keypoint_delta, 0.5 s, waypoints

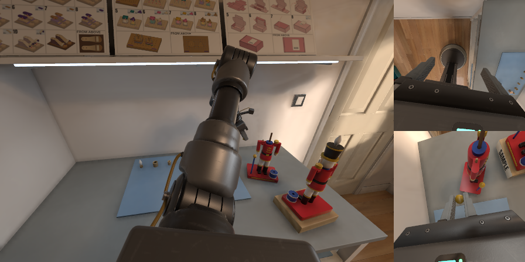R 261 409 708, 52 85 9, 16 1 -99, 20. L -403 132 -33, 0 100 0, 9 0 100, 110. Base. Head -85 28. Camera 636, 0 47 88, 100 0 0

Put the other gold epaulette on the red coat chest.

R559455468508501463496501501 L500500501 B500500500
